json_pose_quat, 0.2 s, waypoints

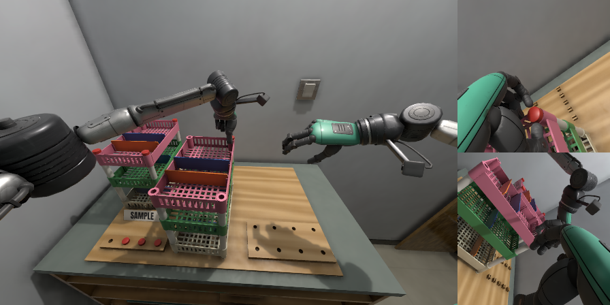R 433 -245 1196, 45 30 -84, 17 90 41, 70, tips 15 4 124, 23 89 125, 6 89 125, -10 41 66, -21 39 59. L 583 -65 1171, 0 0 -100, -99 15 0, 14, tips 17 -26 107, 17 -68 108, 7 -43 70, -10 -41 61, -22 -40 54. Base. Camera 101 -9 1442, 83 -9 -56, -10 -99 0
{"right": {"position": [0.433, -0.245, 1.196], "rotation": [0.208, 0.131, 0.951, 0.187], "gripper": 0.070, "thumb": [0.015, 0.004, 0.124], "index": [0.023, 0.089, 0.125], "middle": [0.006, 0.089, 0.125], "ring": [-0.010, 0.041, 0.066], "little": [-0.021, 0.039, 0.059]}, "left": {"position": [0.583, -0.065, 1.171], "rotation": [0.000, 0.651, -0.759, -0.001], "gripper": 0.014, "thumb": [0.017, -0.026, 0.107], "index": [0.017, -0.068, 0.108], "middle": [0.007, -0.043, 0.070], "ring": [-0.010, -0.041, 0.061], "little": [-0.022, -0.040, 0.054]}, "base": [0.000, 0.000, 0.000]}

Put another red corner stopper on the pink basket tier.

{"right": {"ring": [-0.010, 0.040, 0.066]}, "left": {"position": [0.583, -0.065, 1.175], "gripper": 0.019, "thumb": [0.017, -0.023, 0.107], "index": [0.017, -0.071, 0.108], "middle": [0.007, -0.043, 0.073], "ring": [-0.010, -0.040, 0.065], "little": [-0.021, -0.038, 0.057]}}
